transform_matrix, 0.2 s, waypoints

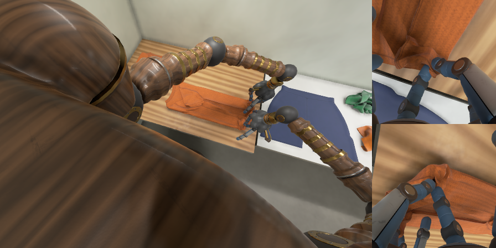R 546 -124 868, 4 23 -97, -5 97 23, 0, tips 0 -11 182, 116 0 177, 0 7 182, -115 0 177. L 736 -65 868, -5 11 -99, -2 99 11, 0, tips 0 7 179, 116 0 177, 2 -12 180, -116 0 177. Base. Head 38 70. Camera 81 31 1656, 26 21 -94, 61 -79 0
right matrix: -0.998 -0.045 0.041 0.546 -0.034 0.973 0.230 -0.124 -0.051 0.228 -0.972 0.868; gripper: 0.000; thumb: 0.000 -0.011 0.182; index: 0.116 0.000 0.177; middle: 0.000 0.007 0.182; ring: -0.115 0.000 0.177
left matrix: -0.999 -0.024 -0.045 0.736 -0.029 0.994 0.107 -0.065 0.042 0.108 -0.993 0.868; gripper: 0.000; thumb: 0.000 0.007 0.179; index: 0.116 0.000 0.177; middle: 0.002 -0.012 0.180; ring: -0.116 0.000 0.177
base: 0.000 0.000 0.000
head: 0.655 1.227

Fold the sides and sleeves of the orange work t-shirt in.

right matrix: -0.998 -0.043 0.039 0.541 -0.033 0.975 0.222 -0.115 -0.048 0.220 -0.974 0.881; thumb: 0.000 0.020 0.161; middle: 0.000 -0.035 0.153
left matrix: -0.999 -0.024 -0.048 0.733 -0.029 0.995 0.095 -0.054 0.045 0.097 -0.994 0.881; gripper: 0.001; thumb: 0.000 -0.018 0.162; middle: 0.000 0.027 0.151
base: 0.000 0.000 0.001
